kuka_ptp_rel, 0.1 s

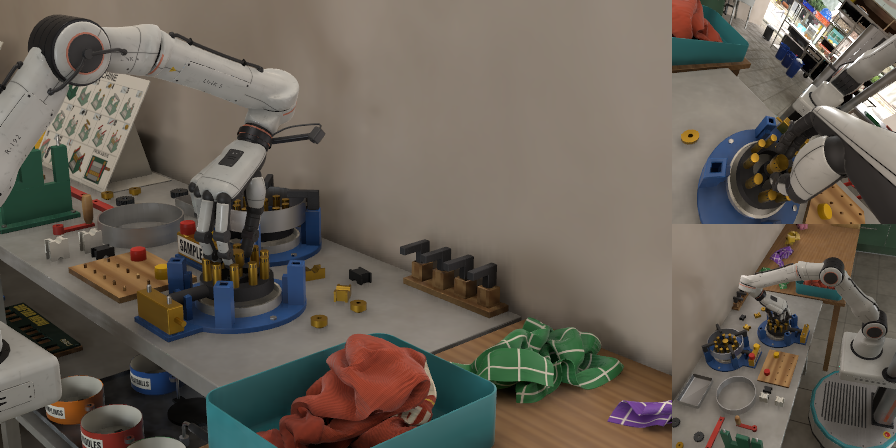R joints 1 37 77 -56 132 121, 561 -54 903, -3 0 -100, -98 -18 3, 35, tips 20 38 176, 33 95 178, 8 95 178, -14 57 86, -31 57 77. Torso joints 437. Base. Camera -455 -1437 1513, 64 70 -31, 74 -68 -1

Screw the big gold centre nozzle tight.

PTP_REL {A1 -0.42, A2 -0.31, A3 0.43, A4 -0.68, A5 -0.49, A6 -1.12}
GRIP(34.8)
SET_ring({ring_x 0.3, ring_y -0.4, ring_z 1.3})
SET_little({little_x 0.9, little_y -2.2, little_z 2.7})
